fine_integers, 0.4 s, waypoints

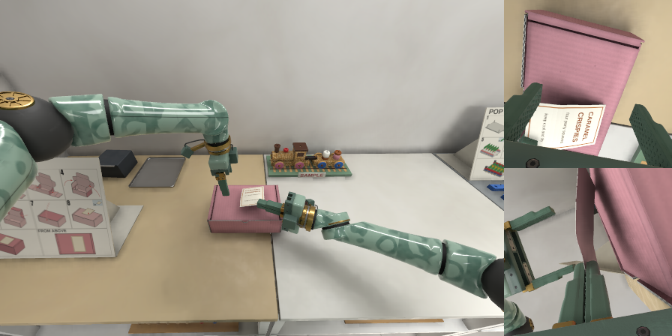R 507 -7 900, 35 93 -7, -16 -2 -99, 0. L 564 103 940, 1 -8 -100, 100 6 1, 90. Base. Head 3 41. Camera 164 4 1346, 75 4 -66, 5 -100 0
50726,-705,89993,-15938,4100,-1631,0,56403,10314,93988,21065,22431,-718,8997,0,0,0,516,7215

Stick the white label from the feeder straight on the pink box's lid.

50443,-613,88331,-15928,4140,-1542,0,56699,10317,92910,21054,22430,-708,8997,1,1,1,510,7214
